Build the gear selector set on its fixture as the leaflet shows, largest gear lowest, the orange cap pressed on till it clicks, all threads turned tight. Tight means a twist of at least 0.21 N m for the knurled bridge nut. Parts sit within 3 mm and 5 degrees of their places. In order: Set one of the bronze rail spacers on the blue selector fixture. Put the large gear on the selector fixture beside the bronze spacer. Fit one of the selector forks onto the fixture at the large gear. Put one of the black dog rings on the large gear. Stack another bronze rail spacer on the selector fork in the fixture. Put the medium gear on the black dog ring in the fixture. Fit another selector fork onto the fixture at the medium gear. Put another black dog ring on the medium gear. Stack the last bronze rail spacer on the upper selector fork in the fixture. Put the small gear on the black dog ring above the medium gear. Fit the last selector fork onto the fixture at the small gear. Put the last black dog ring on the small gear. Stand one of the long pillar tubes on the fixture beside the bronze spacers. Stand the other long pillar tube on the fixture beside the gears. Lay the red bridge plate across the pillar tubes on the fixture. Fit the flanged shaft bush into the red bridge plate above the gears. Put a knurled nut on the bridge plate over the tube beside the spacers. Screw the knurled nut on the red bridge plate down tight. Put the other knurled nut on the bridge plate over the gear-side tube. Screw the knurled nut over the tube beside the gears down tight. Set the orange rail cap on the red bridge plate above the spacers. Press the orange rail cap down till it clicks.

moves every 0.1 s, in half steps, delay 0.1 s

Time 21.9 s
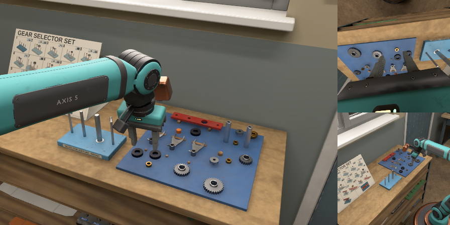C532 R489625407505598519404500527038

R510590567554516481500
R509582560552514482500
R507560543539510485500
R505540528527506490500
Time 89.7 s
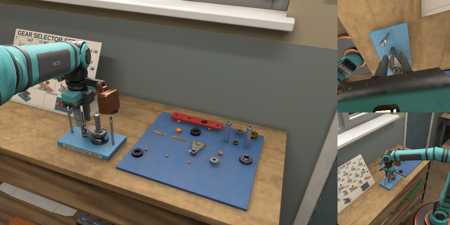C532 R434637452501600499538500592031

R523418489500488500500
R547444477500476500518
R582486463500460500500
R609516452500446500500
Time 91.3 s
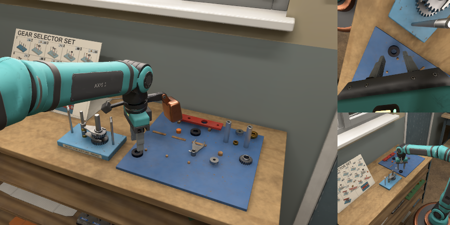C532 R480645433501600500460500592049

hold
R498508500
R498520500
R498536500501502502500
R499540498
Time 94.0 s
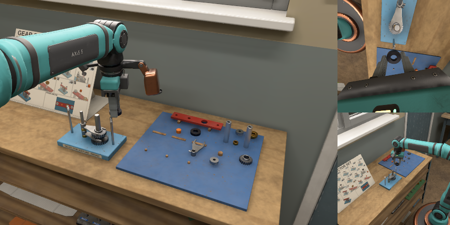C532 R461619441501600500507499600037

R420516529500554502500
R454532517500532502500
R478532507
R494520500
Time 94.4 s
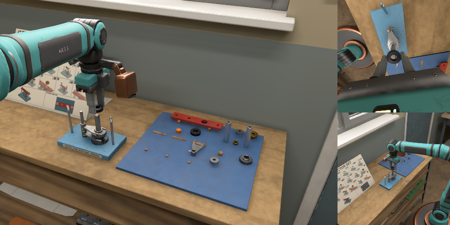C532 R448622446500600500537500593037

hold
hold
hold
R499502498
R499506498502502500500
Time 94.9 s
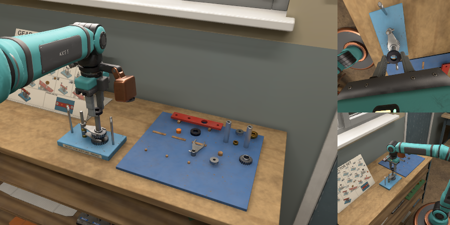C532 R447624446500600500537500593037

R499510498
R499516498
R499526498
R500538498
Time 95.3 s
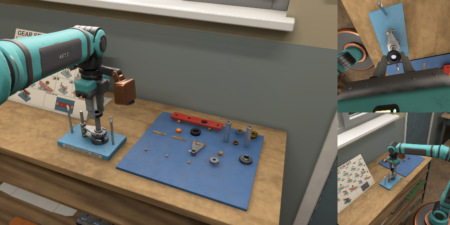C532 R447626446500600501538499592037

R500546498
R500550498
R499544498
R499536498
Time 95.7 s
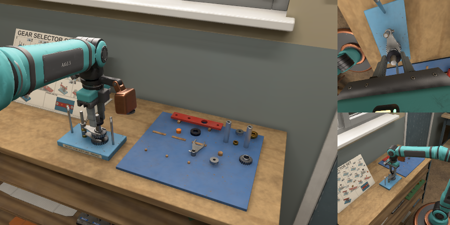C532 R447634446500600501538500592037

R498524500
R500516500
R500508498
hold
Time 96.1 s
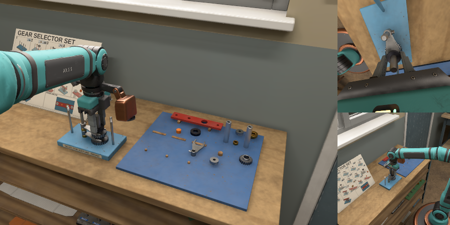C532 R447639446500600501538499592037

hold
hold
R500498500500500500510
R500496500500500500507
R500484500
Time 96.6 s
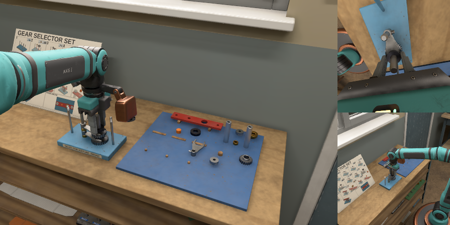C532 R447640446500600501538499592042

R503466497
R514434493500502500500
R532412490500504500500
R565410480500508500500
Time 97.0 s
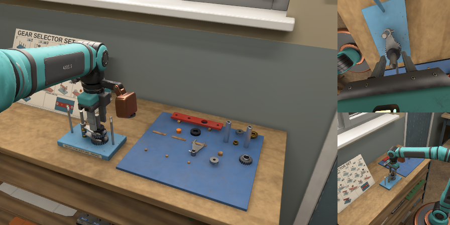C532 R448635446500600501538500592044

R599428470500512500500
R627460463500516500500
R640482460500516500485
R648500462498516500500
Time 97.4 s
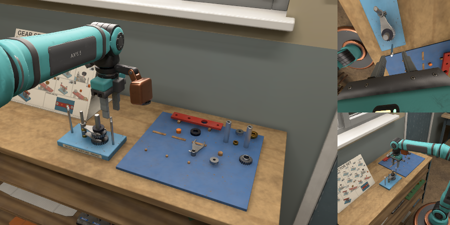C532 R463621442499600501544499590044

R651502467499516498500
R652502477499516498500
R652502487500516498500
R653504500500516498500
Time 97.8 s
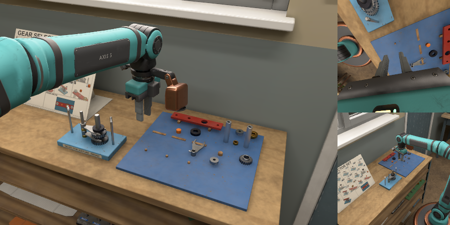C532 R489621436499600501553500585029

R654504511499514498500
R654502521499514498500
R652502529499512498500
R649502532500512498500
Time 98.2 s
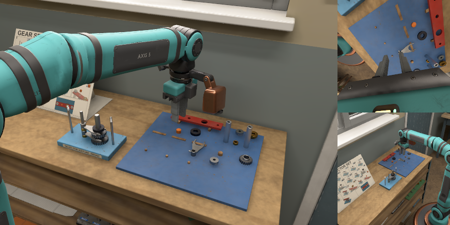C532 R515622437499600500560500580029

R648504534500512498500
R648504536500512498500
R644508535500512498500
R627526528500510498500
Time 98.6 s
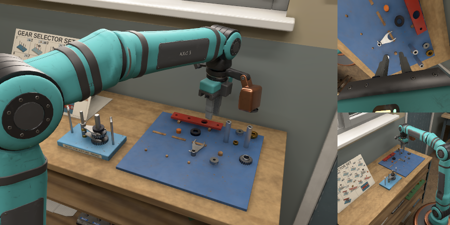C532 R542623443499600500566500575029

R602548522500510498500
R567566513
R533574508
R512576503
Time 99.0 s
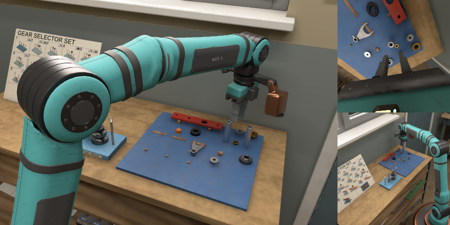C532 R561630448500600500570500571029

R500570498
R499556498
R499540498
R498520500
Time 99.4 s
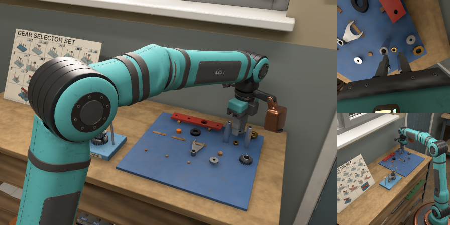C532 R563643449500600501570500571029

hold
hold
hold
hold
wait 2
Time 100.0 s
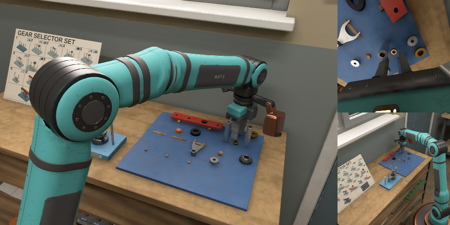C532 R563646449500600501570499571029

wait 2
R496506499498500500500
R496518501
R496532501
R498538501
R498532500
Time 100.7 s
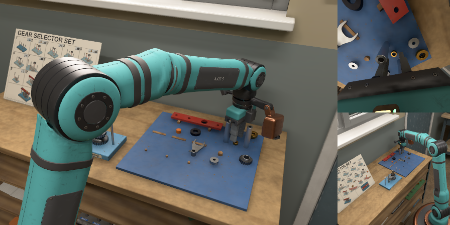C532 R563649449500600500570500571029

R499522498
R499508498500500500500
hold
hold
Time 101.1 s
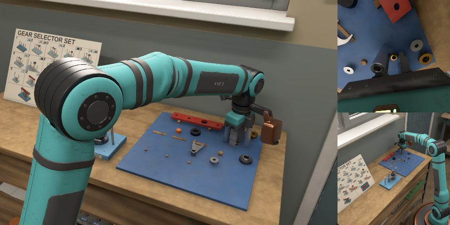C532 R563654449500600500570500571029

R498496500500500500480
hold
hold
hold
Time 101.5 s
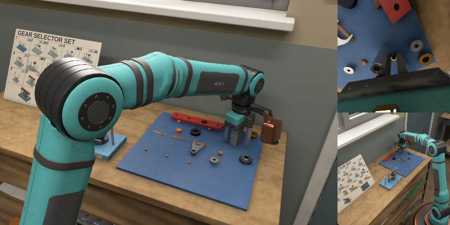C532 R563654449500600499570500571017

R497498497
hold
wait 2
R498480500
R498458500
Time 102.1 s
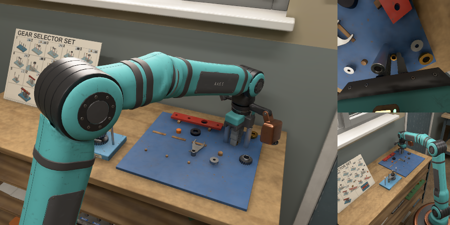C532 R563654449500600499570500571017

R498418500500500500500
R498386500
R496364499
R492362500
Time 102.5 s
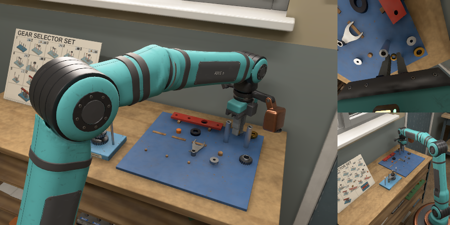C532 R563640449500600499570500571017

R467386500
R436416500500498500500
R392454501500496500500
R361478502
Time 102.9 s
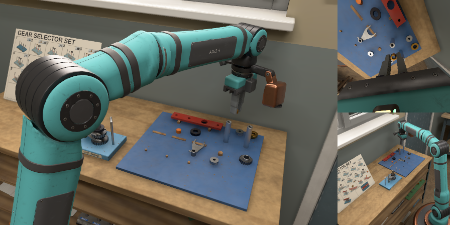C532 R556621449500600499570500572017

R343494501500496500500
R337496499500496502500
R337498501501494502500
R337498501501494502500
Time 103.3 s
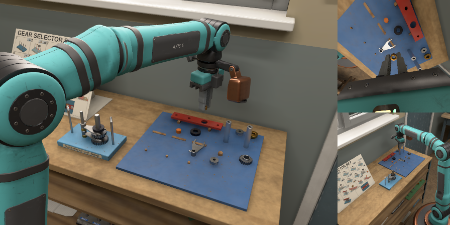C532 R529620450500600499568500573017

R337498501502494500500
R337498501500496500500
R336498503500496500500
R336498503500496502500
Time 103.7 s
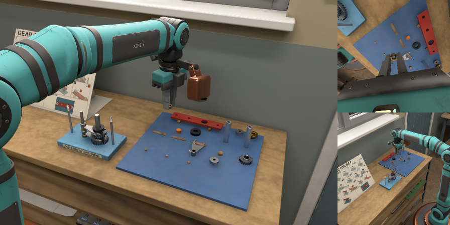C532 R501620450501600499566500575017

R334498503500494502500
R335498501501494502500
R335498501501494502500
R337498501
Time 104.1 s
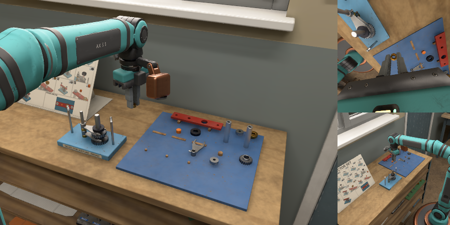C532 R472620451501600499563500577017

R340498502500496502500
R346500504500496502500
R365502503500494502500
R390508501
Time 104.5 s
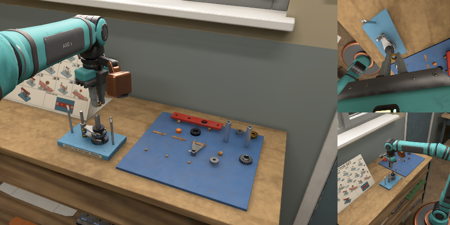C532 R445620451501600499562500579017

R430514501
R465522501
R487518501
hold
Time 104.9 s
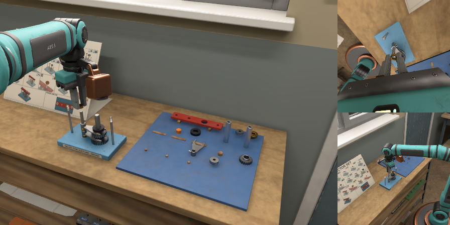C532 R433623452500600499560500580017

hold
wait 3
R502498499
hold
hold
